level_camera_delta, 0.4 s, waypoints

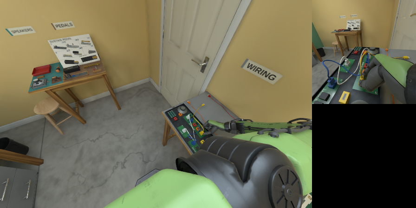R 329 683 297, -53 81 -26, -44 0 90, 2, tips 16 36 123, 16 60 126, 7 45 63, -10 43 55. Base. Head -29 52. Camera 721, 0 78 62, 100 0 0

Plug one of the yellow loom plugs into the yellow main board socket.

R501506497500501498498t501523491i505471487m500500500r500500500 B500500500
